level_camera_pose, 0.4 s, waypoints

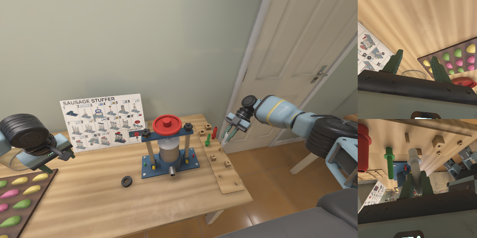R 247 474 414, -56 71 -43, 61 0 -79, 17. L -457 429 245, -25 96 11, -51 -3 -86, 64. Base. Head -12 40. Camera 1365, 0 64 77, 100 0 0
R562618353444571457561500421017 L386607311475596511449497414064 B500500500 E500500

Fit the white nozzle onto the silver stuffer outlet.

R562618353444571457561500421000 L386607311475596510449496414064 B447455499 E496497
